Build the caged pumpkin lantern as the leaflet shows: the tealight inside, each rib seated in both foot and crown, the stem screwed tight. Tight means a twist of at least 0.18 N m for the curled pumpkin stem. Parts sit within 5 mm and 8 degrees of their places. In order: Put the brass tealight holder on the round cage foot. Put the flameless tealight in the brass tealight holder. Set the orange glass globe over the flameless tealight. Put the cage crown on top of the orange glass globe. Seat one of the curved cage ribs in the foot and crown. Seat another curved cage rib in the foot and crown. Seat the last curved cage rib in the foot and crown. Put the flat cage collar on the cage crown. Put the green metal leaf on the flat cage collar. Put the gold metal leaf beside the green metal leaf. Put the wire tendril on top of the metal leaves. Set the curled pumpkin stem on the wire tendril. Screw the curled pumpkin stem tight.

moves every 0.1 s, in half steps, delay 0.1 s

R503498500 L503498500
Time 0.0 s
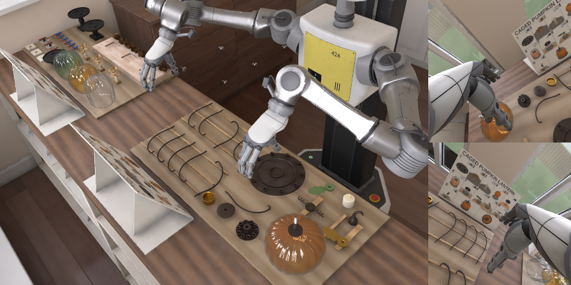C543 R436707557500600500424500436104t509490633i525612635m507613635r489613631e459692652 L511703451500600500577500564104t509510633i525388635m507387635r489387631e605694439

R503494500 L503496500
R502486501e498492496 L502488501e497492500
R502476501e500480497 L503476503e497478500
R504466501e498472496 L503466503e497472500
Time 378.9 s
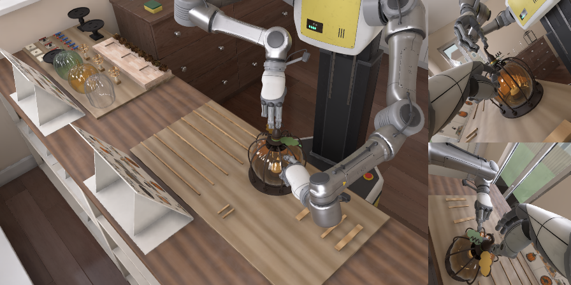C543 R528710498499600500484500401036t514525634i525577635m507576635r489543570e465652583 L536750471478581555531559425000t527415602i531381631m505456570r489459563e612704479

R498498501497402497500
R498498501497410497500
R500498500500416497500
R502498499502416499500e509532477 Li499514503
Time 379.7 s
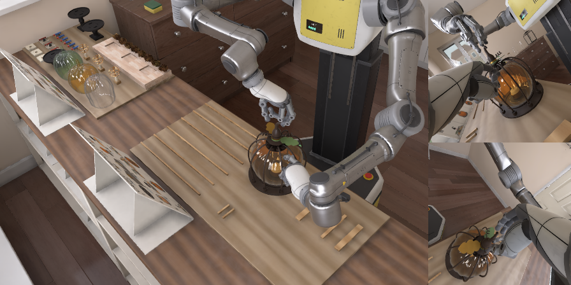C543 R528711498499600499594501467036t514525634i525577635m507577635r489543571e465656582 L535750471478581555531559425000t527415602i531381630m505456570r489459563e612704479

R504500505504392499500e578520410 Li498516504
R504500505503392500500e587494411 Li498516505
R503500503501394502500
R501500504503394503500e596472424 Li498516505
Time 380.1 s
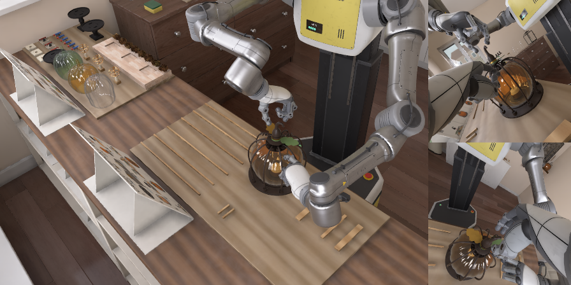C543 R528710498501600499589500545036t514525634i525577635m507577635r489543571e479659566 L535750471478581555531559425000t527415602i531381630m505456570r489459563e612704479

R501502504503396503500e595442438 Li498515505
R503508503503410503500e585438455
R501520504503430503500e568460466
R497540505500458503500e540490479 Li499516505
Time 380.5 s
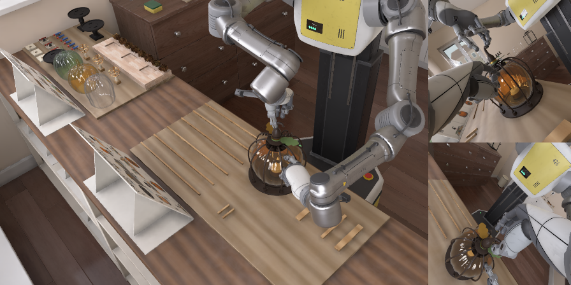C543 R529711498501600500535500594036t514525634i525577635m507577635r489543571e497650554 L536750470478581555531559425000t527415602i531381631m505456570r489459563e612704479

R495552504500484503500
R497544503
R500528503 Li499515504
R501512504 Li499515504
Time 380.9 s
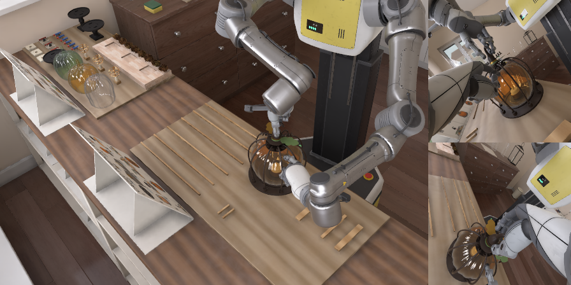C543 R528721498500600500517500599036t514525634i525577635m507577635r489543571e501651552 L536750471478581555531559425000t527415602i531381631m505456570r489459563e612704479

hold
Li499515504
hold
Rt500502500i500499500m500498500
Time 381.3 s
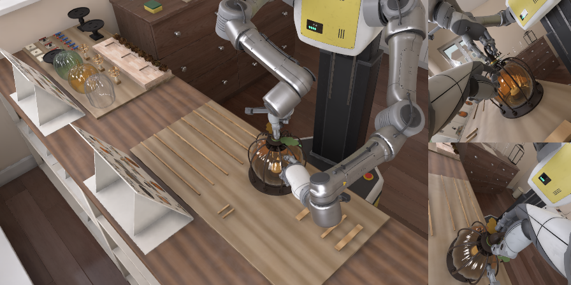C543 R528723499500600500517500599036t514525634i525577635m507577635r489543571e501652552 L536750471478581555531559425000t527415602i531381631m505456570r489459563e612704479

Rt501506500i500495500m500495500
R500500503500502500500
R500500503500506500500t501505500i500495500m500495500
R500498503500508500500t501504500i500495500m500495500
R500498506499508498500t501504500i500495500m500495500 Li498515503
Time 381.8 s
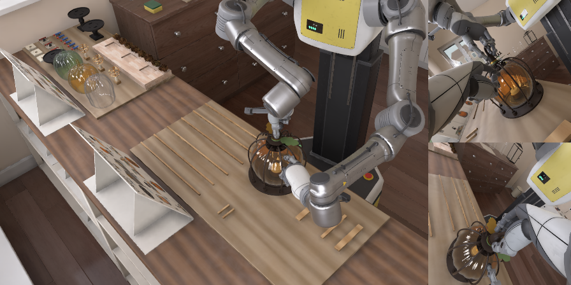C543 R528723499500600500520500598024t515531634i525572636m507571635r489543571e501652552 L536750471478581555531559425000t527415602i531381631m505456570r489459563e612704479

R500500506499508498500t501504500i500499500m500497500
R500502503500510500500t500506498i500497499m500498499
R500502503500514500500t502519494i499492497m499493496r500501497 Li498516504
R500504503500532500500t503529488i498486495m499487493r500500497e491500505 Li498517504
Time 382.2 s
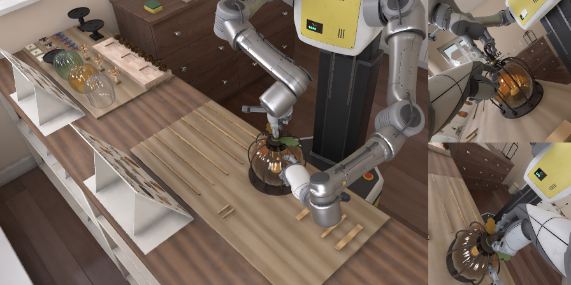C543 R529723499500600500527500596021t515532634i526570635m507568636r489543571e500652552 L536750471478581555531559425000t527415602i531382630m505456570r489459563e612704479

R498506504500552500500t504532487i498485495m499486494r500500497
R498506504500576500500t503531487i497484495r500500497 Li499517505
R498506504499594498500t503531488r500500497e437498537
R498506504499604498500t503531488r500500497
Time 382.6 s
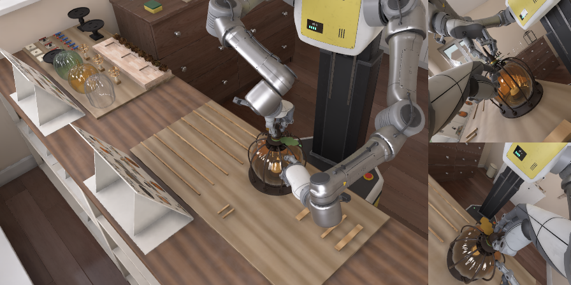C543 R529723499499600500566501575017t516534634i526569635m507567634r489544567e494651556 L536750471478581555531559425000t527415602i531383631m505456570r489459563e612704479

R500506503499606498500t503531488r500501497e427476562 Li499514504
R498506501500604497500t503531487r500501497e436464564 Li499513504
R498506501499602496500t503531487r500501497
R500506503497590497500t503531487r500501497e468446548 Li499511503
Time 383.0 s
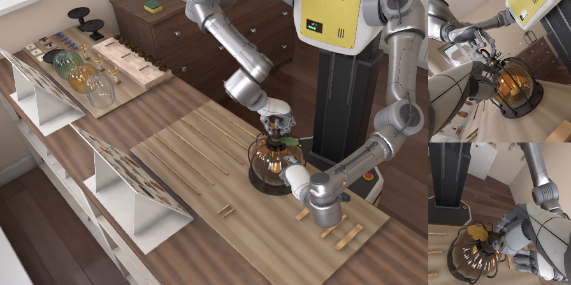C543 R528723499499600501600501506017t516534634i525568635m507566634r489545563e479644568 L536750471478581555531559426000t527415602i531384632m505456570r489459563e612704479

R501506502499578498500t503531487
R503506500499570498500t503531487r500501499e516424516 Li499510503
R503506500499566498500t503531487r500501499 Li499509503
R503506500500564500500t503532487i498486495m500489495
